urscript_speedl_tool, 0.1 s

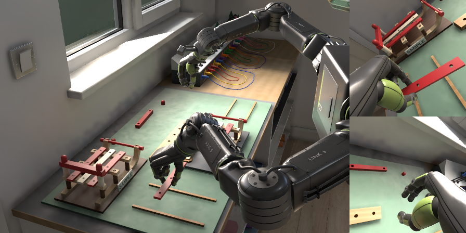R 38 577 1393, 0 100 0, -54 0 84, 27, tips 15 26 124, 24 68 125, 6 68 125, -10 40 66, -21 39 60. L -33 660 891, 1 100 0, 93 0 -37, 7, tips 15 -30 124, 16 -60 125, 7 -44 66, -9 -40 58, -21 -39 53. Base. Camera 763, -1 46 89, 100 2 0

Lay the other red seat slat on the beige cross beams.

speedl(in_tool([0.000, 0.000, 0.000, 0.00, 0.00, 0.00]), a=5) # right
rq_move(183) # right
set_thumb([0.000, 0.000, 0.000]) # right
set_index([0.000, 0.000, 0.000]) # right
set_middle([0.000, 0.000, 0.000]) # right
set_ring([0.000, 0.000, 0.000]) # right
set_little([0.000, 0.000, 0.000]) # right
speedl(in_tool([-0.005, 0.004, -0.012, 0.00, 0.00, 0.00]), a=5) # left
rq_move(255) # left
set_thumb([0.000, 0.000, 0.000]) # left
set_index([0.000, 0.000, 0.000]) # left
set_middle([0.000, 0.000, -0.014]) # left
set_ring([0.000, 0.000, 0.000]) # left
set_little([0.000, 0.000, 0.000]) # left
set_base([0.000, 0.000, 0.00])
